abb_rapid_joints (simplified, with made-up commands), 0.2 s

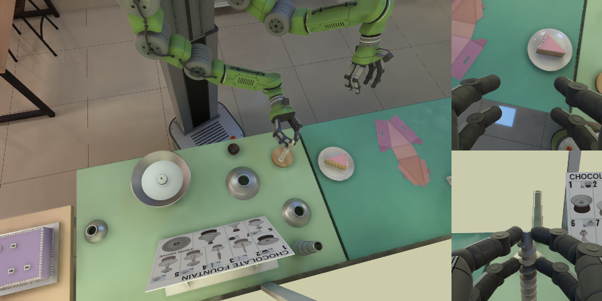R joints -56 -2 42 35 64 90 -12, 549 67 986, 94 -34 -8, -34 -94 0, 6, tips 18 -11 146, 18 11 146, -18 16 146, -18 -15 147. L joints 31 -17 74 65 61 -122 97, 539 381 1082, 49 -9 -87, -17 -99 0, 53, tips 18 35 147, 18 -34 147, -18 -34 147, -18 34 146. Torso joints 805. Base. Camera 745 -378 1820, -32 24 -92, 55 84 3
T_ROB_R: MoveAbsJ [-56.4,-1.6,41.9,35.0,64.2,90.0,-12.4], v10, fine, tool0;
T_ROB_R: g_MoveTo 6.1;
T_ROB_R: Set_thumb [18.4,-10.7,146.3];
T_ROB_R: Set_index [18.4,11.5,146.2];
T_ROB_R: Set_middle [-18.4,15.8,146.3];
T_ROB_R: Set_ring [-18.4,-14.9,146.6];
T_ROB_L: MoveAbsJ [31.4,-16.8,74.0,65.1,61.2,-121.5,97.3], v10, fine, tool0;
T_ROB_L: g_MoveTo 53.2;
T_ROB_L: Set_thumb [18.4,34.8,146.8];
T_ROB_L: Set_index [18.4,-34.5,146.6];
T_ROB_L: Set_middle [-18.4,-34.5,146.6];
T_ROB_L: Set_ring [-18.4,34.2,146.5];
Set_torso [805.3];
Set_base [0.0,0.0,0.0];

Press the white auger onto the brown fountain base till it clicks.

T_ROB_R: MoveAbsJ [-55.5,-5.9,46.7,38.6,64.2,92.2,-17.4], v150, fine, tool0;
T_ROB_R: g_MoveTo 0.0;
T_ROB_R: Set_thumb [18.4,-3.7,143.3];
T_ROB_R: Set_index [18.4,0.4,142.2];
T_ROB_R: Set_middle [-18.4,4.8,142.3];
T_ROB_R: Set_ring [-18.4,-3.9,142.6];
T_ROB_L: g_MoveTo 53.5;
T_ROB_L: Set_thumb [18.4,35.0,146.8];
T_ROB_L: Set_index [18.4,-35.2,146.3];
T_ROB_L: Set_middle [-18.4,-35.2,146.3];
T_ROB_L: Set_ring [-18.4,35.2,146.3];
